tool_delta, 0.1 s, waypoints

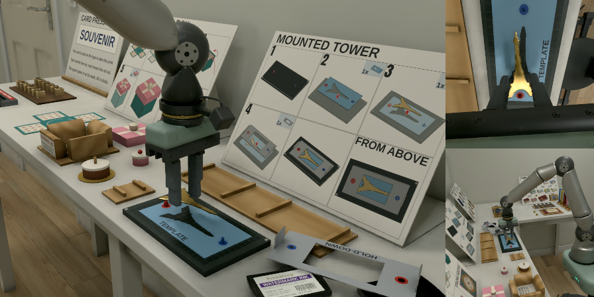R -56 325 664, 0 100 0, -68 0 -73, 31. Base. Camera 379, 0 35 94, 100 -1 0

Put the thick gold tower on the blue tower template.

R504499514500500513499 B500501500
